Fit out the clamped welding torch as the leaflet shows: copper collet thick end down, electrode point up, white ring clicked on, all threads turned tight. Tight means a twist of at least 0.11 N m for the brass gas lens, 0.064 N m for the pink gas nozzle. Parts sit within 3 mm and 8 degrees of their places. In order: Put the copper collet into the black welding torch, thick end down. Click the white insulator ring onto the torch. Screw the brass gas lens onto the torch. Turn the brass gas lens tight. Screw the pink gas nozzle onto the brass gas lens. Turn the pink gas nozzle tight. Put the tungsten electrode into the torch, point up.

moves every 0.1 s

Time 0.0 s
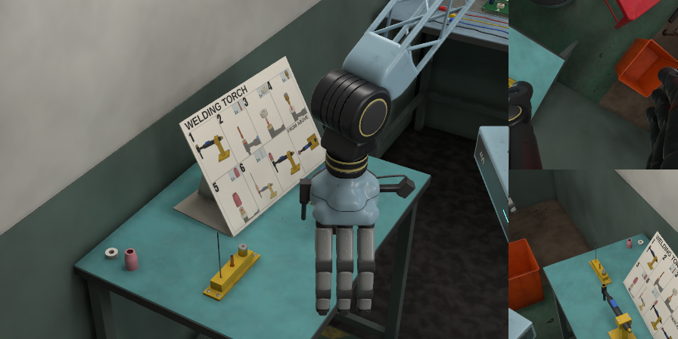C535 R535703480500600500500500400152t500408676i530590678m500590678r470590678e610576546

hold
Ri500503499r500503499
Ri500513494r500513494
Ri500520490r500520490
Ri500528483r500528483
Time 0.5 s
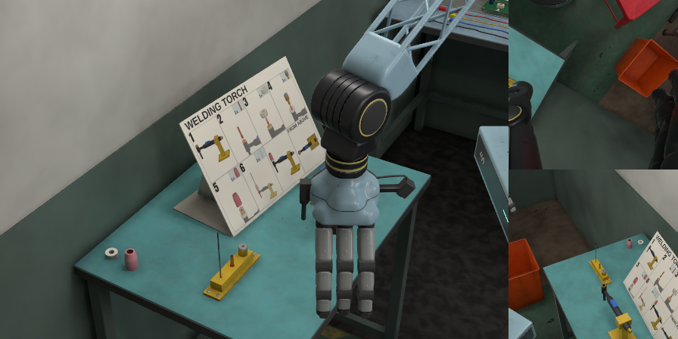C535 R535703480500600500500500400152t500408676i530605671m500590678r470605671e610576546

Ri500522485r500522485
Ri500512490r500512490
Ri500506494r500506494
Ri500504496r500504496
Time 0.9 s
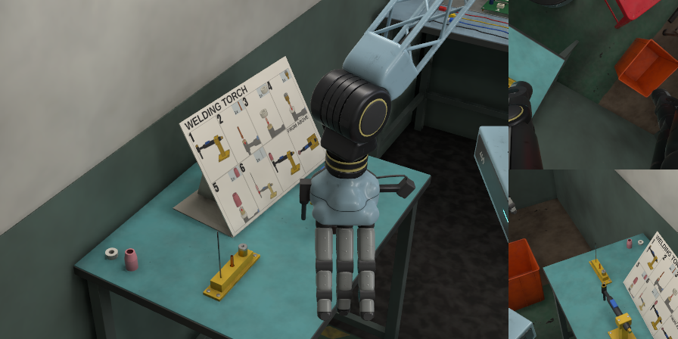C535 R535703480500600500500500400152t500407676i530619662m500590678r470619662e610576546

Ri500505495r500505495
R499500502t500504500m500497500
R498501505t500507500m500493500
R495503510t500510500m500490500
R492504515t500510500m500490500
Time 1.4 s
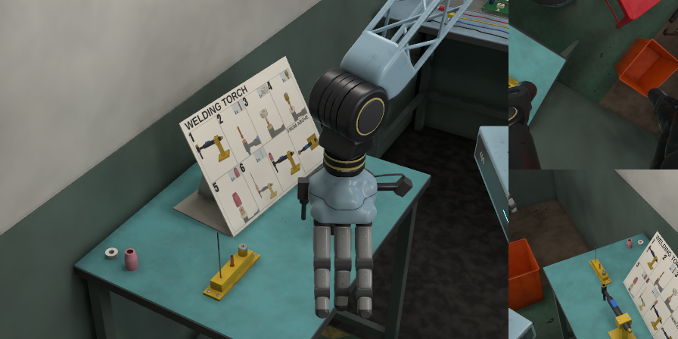C535 R534703482500600500500500400149t500413676i530619662m500585679r470619662e610576547

R489506521t500510499m500490499
R486508527500499501500t500508499m500490499
R483510532500497501500t500507500m500489500
R482511535500496501500t500506500m500489500
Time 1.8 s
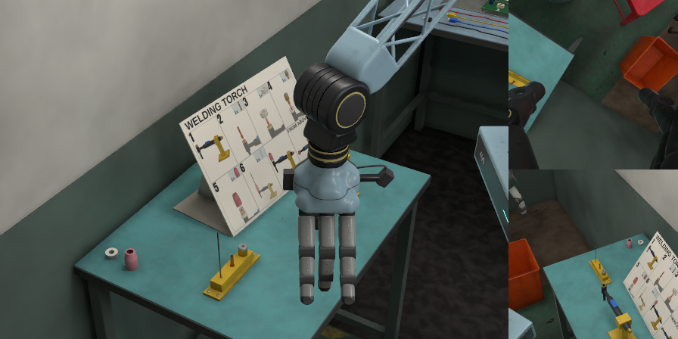C535 R529706491499600500501500400124t500424676i530619662m500571678r470619662e608576550

R482513537500496502500t500507500m500489500
R481514538499494503500t500507500m500489500
R482514538499492503500t500508500m500489500
R481515538499491504500t500508499m500488500
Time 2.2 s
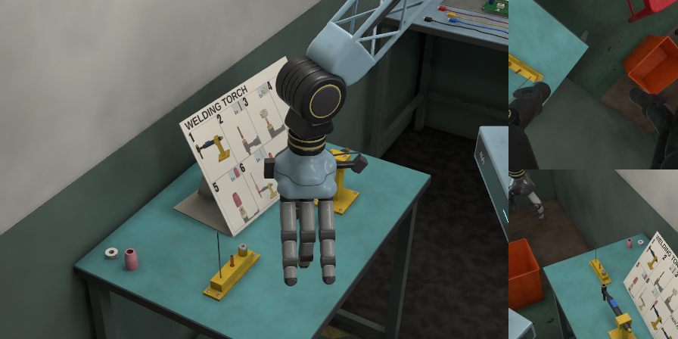C535 R520713509496600498511499401101t500432676i530619662m500557678r470619662e605576555

R482517537499490505500t500509500m500488498
R482517536499489505500t500509499m500488492
R483518536498488505500t500509500m500489487
R483519535498487505500t500509500m500490485
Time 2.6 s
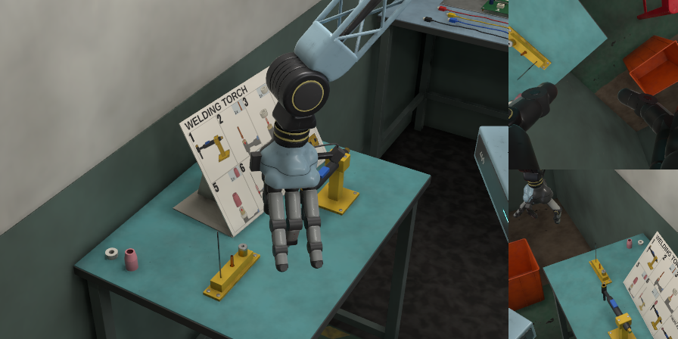C535 R512721525490599495528498404076t500442676i530619662m500541671r470619662e601577561

R484520535497486505500t500509500m500490489
R484521534497486506500t500510496m500490494
R484522533497487505500t500511491m500489499e483507519
R486522530497487504500t500512486m500490500e481508520
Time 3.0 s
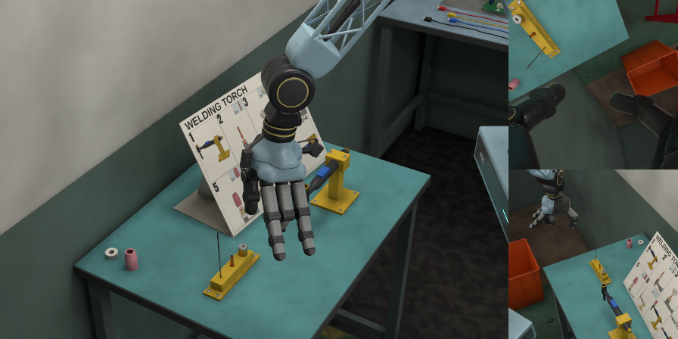C535 R505730540485598488548496412051t500454673i530619662m500528660r470619662e593579569

R486523527496488504500t500511485m500495500e479510526
R487523527496489504500t500510490m500495500
R487524527496489504500t500508495
R487527526497489504500t500507499m500497500
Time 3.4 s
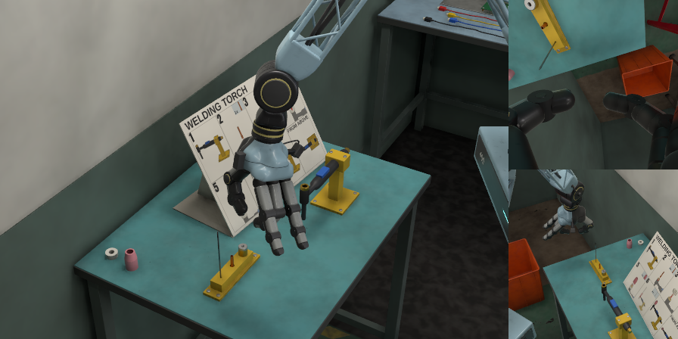C535 R499740551483596480563495422031t500467658i530619662m500521660r470619662e584585582

R487531527497490503500t500506501
R488534527496491502500t500506501
R489535526496492502500t500506500
R490535523497494502500t500505500
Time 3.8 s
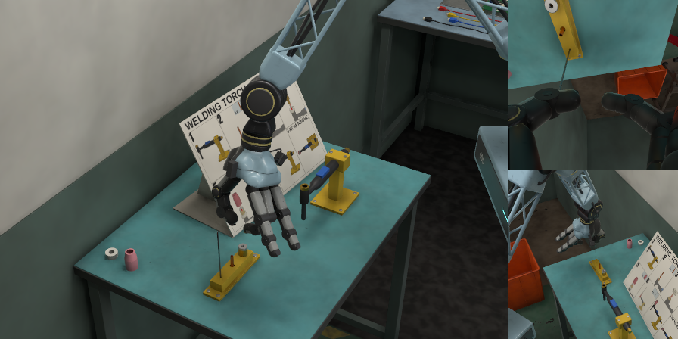C535 R493754563483595473573494432023t500474658i530619662m500520660r470619662e572596600

R492534519498495502500t500501500
R494533517t500501499i500504496m500496498r500504496e482528533
R495529515499498501500t500501500i500505495m500499500r500505495e485526529
R497524512t500501499m500499499e488521520
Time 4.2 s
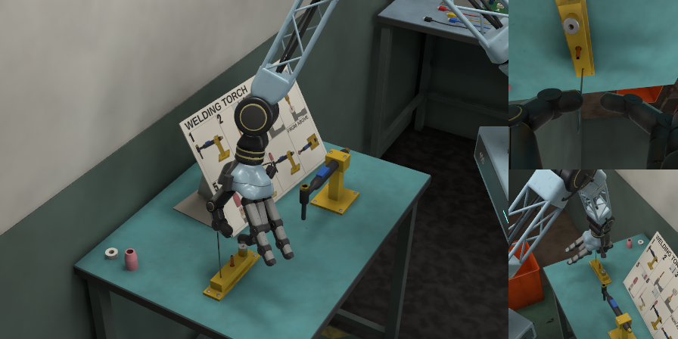C535 R490769570483594470577493437019t500476658i530619662m500518659r470619662e564608614

R498519508t500504499i500504497m500496499r500504497
R499515506t500502500i500505496m500501501r500505496
R499512505i500505496m500502501r500505496
R500508504i500504497r500504497e497508508
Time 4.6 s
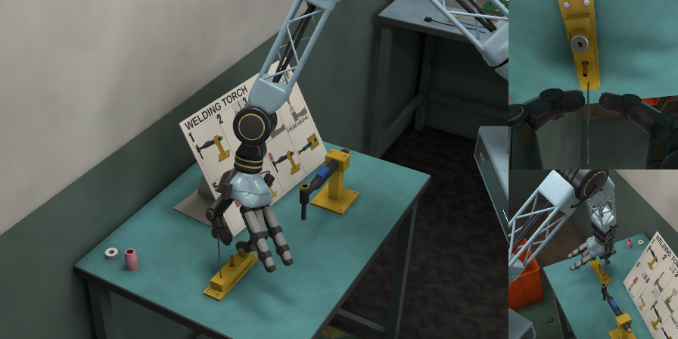C535 R490776573483594470577493437016t500478658i530623659m500518660r470623659e560614618

R500504502e499505508
R500502501
hold
hold
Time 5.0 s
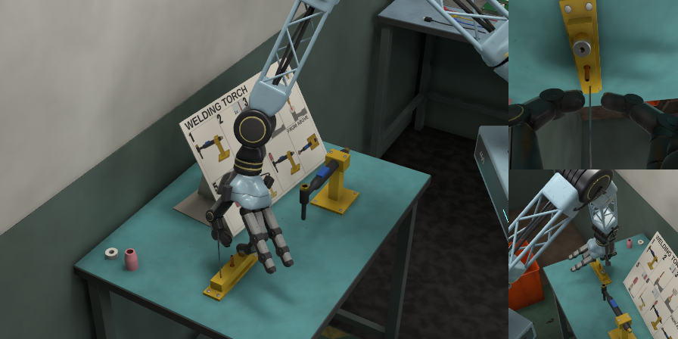C535 R489777574483594470577494437018t500478658i530624658m500519660r470624658e560615620

hold
R499504501
R498509502500499500500
R498513503
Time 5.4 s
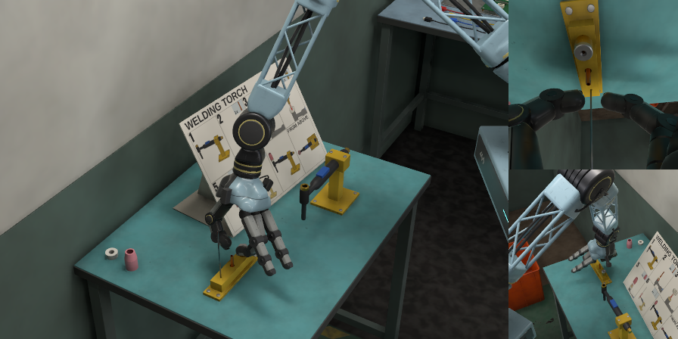C535 R489780574483594470578493438018t500478658i530624658m500519660r470624658e559617621

R498515503
R499516501
R500514500
R501510500
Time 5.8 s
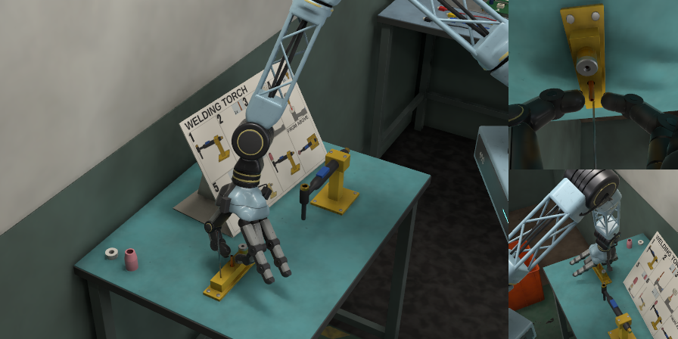C535 R489786575483594469578493438018t500478658i530624658m500519660r470624658e555622622

R501507500
hold
hold
hold
hold
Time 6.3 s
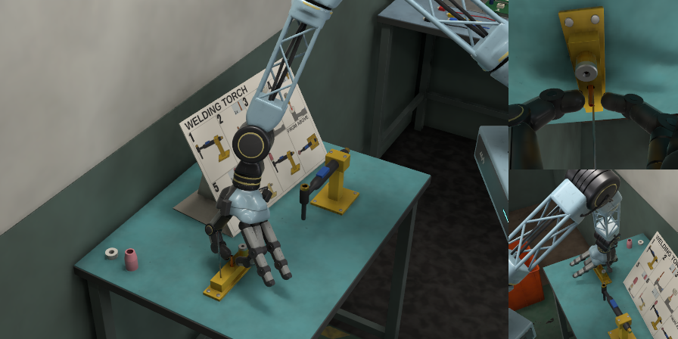C535 R489787575483594469578494438018t500478658i530624658m500519660r470624658e554623622

Rt500503500m500498500
R499500500500499500500t500506500m500495500
hold
Rt500505500m500495500
Rt500504500m500495500
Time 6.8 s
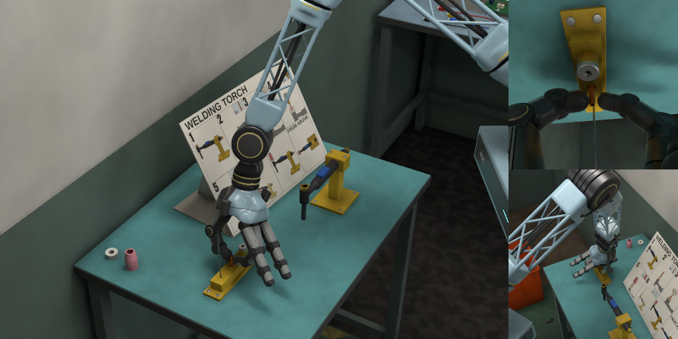C535 R488787575484594469578494438008t500483658i530624658m500515660r470624658e554623622

Rt500503500m500495500
Rt500504500m500495500
Rt500500499m500498499
R501495500t500502497i500498502m500495496r500498502
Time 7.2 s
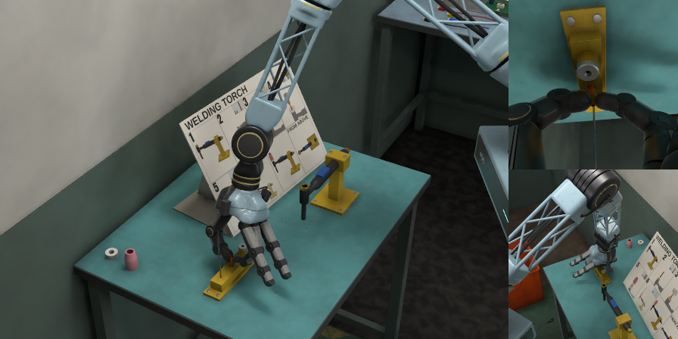C535 R488787575484594469578494438003t500485659i530624658m500512661r470624658e554623622

R501489500500501500500t500504496i500494505m500491494r500494505
R500478500i500490508r500490508
R501468500t500506497i500491507r500491507
R504458504500501500500i500492506m500492496r500492506
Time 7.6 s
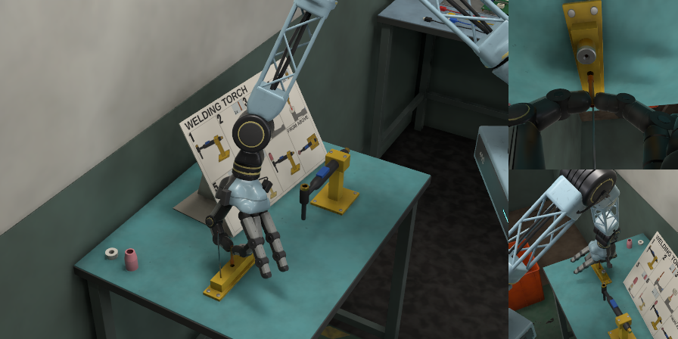C535 R489778575483594470578494437001t500485657i530615665m500510659r470615665e559617621

R509452508500503500500i500492505r500492505e532464496
R518450514500505500500i500492505r500492505e540460497
R525451520500508500500i500492505r500493505e547459499
R531454525499511499500i500492504r500492504e551461500
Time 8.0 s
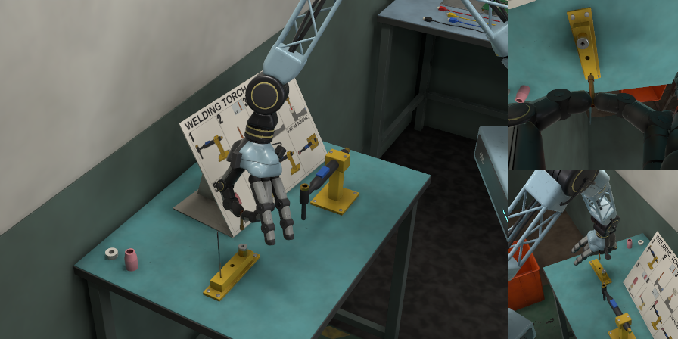C535 R496757580480594472573495431001t500486657i530606671m500510659r470607671e576599620

R534459528499513499500r500495503
R537467530500513499500i500495502r500499500
R539476532500513499500i500494502r500497501
R539488533499511500500
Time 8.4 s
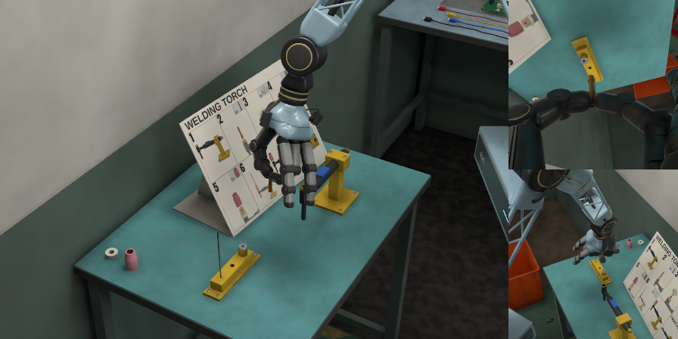C535 R509743591476594475560494420001t500486657i530599674m500510659r470602673e598585618

R537499531499508500500
R531509527500505499500i500499501r500496502
R525514520500503499500
R518515514
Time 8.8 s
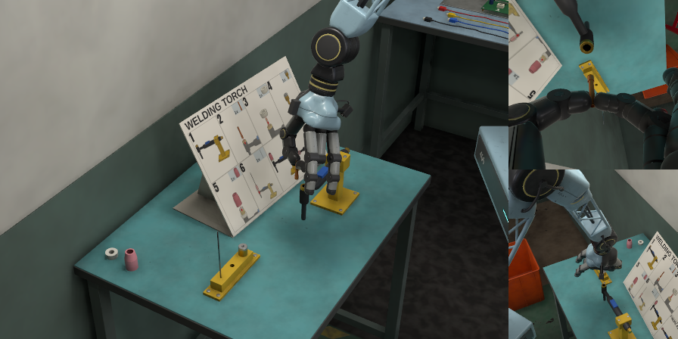C535 R524744604473594478550494414001t500486657i530595676m500510659r470597675e608584624

R514514511
R508510507
R505506503
R502503501
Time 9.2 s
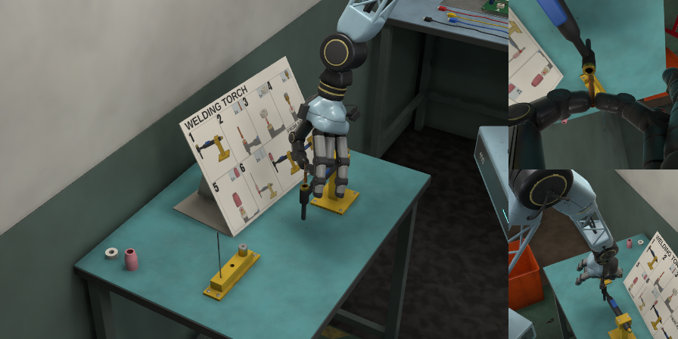C535 R529749608473594477550494414001t500486657i530595676m500510659r470596676e609586629

R501501500500501500500
R500500500
hold
hold
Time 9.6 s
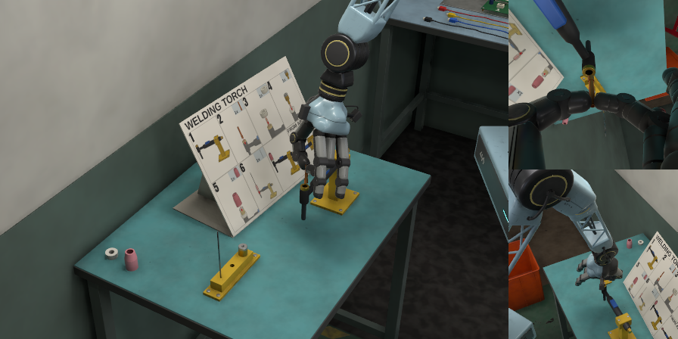C535 R529749608473594478549494413001t500486657i530595676m500510659r470596676e609586629

R499502501
R498504502
R498505501
R500505501
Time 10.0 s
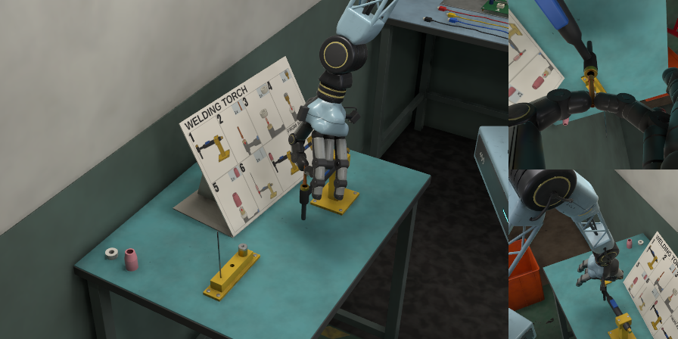C535 R529751609473594478549493413001t500486657i530595676m500510659r470596676e607587630

R501505500
R500506500
R500506500
R500506500
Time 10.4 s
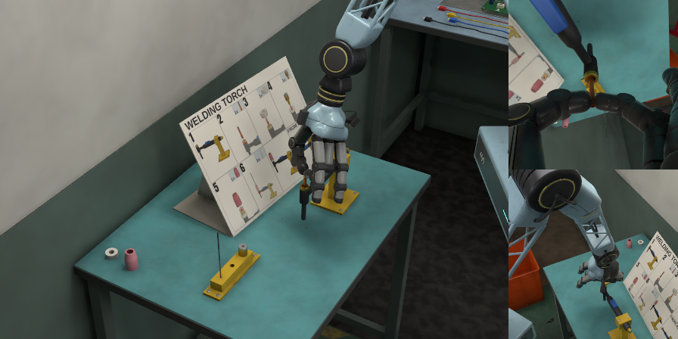C535 R529754609473594478549493413001t500486657i530595676m500510659r470595676e606589632

R500505500
R500505500
R500505500
R500505499
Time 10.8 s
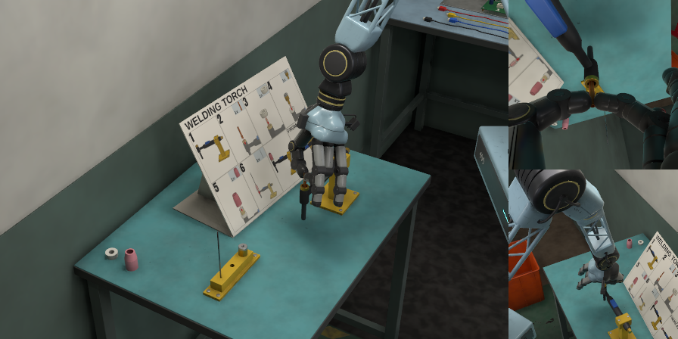C535 R529756609473594478549493413001t500486657i530595676m500510659r470595676e604590633

R500505500
R500505500
R500504500
R500502500
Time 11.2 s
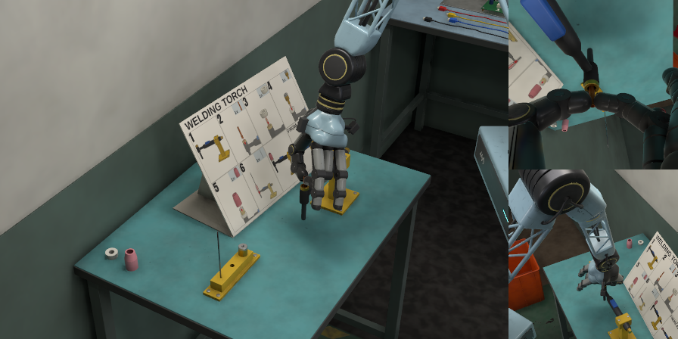C535 R529758609473594478549493413001t500486657i530595676m500510659r470595676e602591634

R500501500
hold
hold
Rt500504498r500499500
R501500500500499500500t500502499m500496498
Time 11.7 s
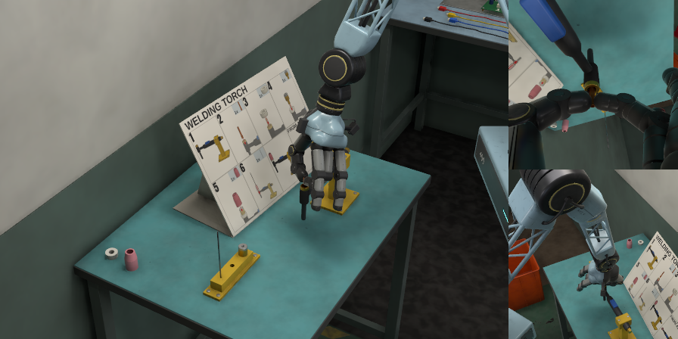C535 R529758609473594478549494413001t500486657i530595676m500510659r470595676e602592634

Rt500499500m500499500r500501500
R500500500500499500500m500501500r500501500
Rt500499500
Rm500501500
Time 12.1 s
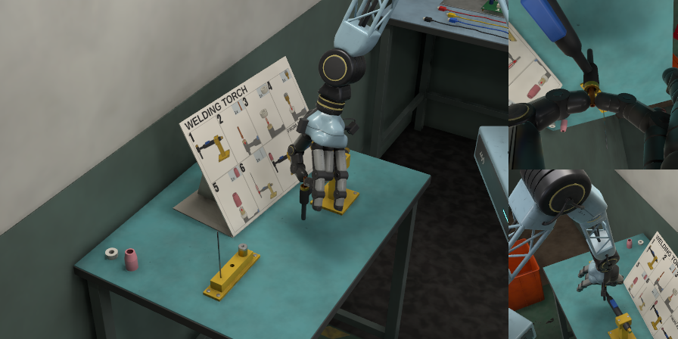C535 R529758609473594477550494414004t500484658i530595676m500512660r470596676e602592635

Rt500498500m500501500
Rt500494500i500504498m500506499r500503498
Rt500492500i500516492m500509499r500515491
Rt500495500i500517491m500506500r500521487
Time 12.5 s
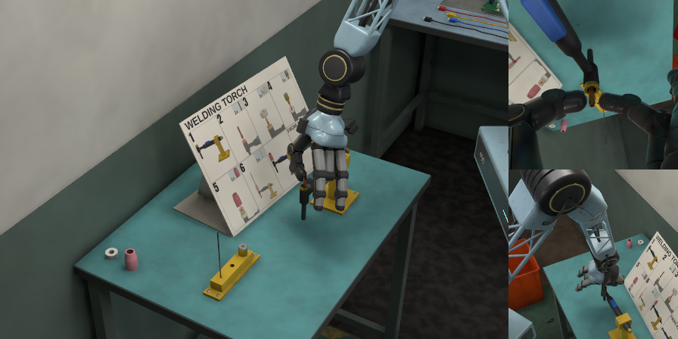C535 R529758609473594477550494414013t500480658i530600674m500517659r470600674e602592635

Rt500498500i500519487m500503501r500519488
R500499500t500499500i500513491m500502501r500514490
R500496500t500496500i500512490m500505500r500509493
R500490500t500492500i500508494m500508500r500506495
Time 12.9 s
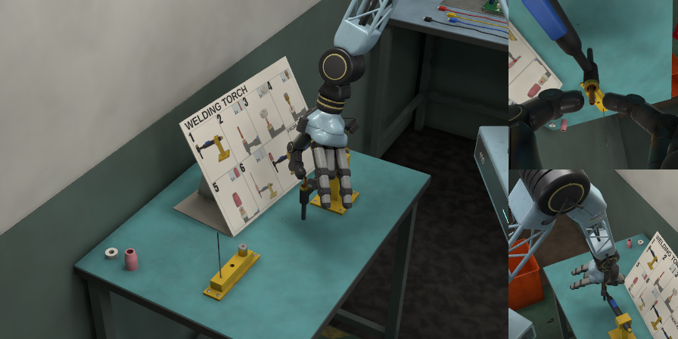C535 R529757609473594477550493414023t500476657i530621660m500522660r470621660e603591635

R500485500t500491501m500508500r500504497
R498482500i500502498
R492481498r500501499
R483483498500501500500
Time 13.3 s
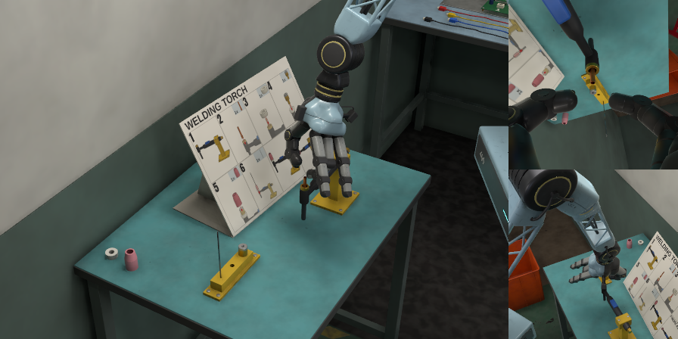C535 R527749608473594478550494414037t500469658i530624658m500529660r470624657e607587630

R472488496500502499500i500501499
R461493494501504499500e477503487
R451497493501507499500e470508488
R449501492501511498500e465511488
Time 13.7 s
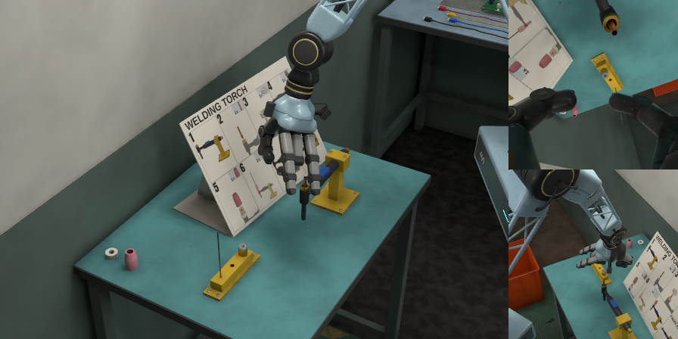C535 R509747606473594480543493410038t500468658i530624657m500529660r470624657e599588625

R449504492502514497500e463513486
R450507492503515497500e462514483
R451509492502517497500e460517480
R451511491502519496500e460519479
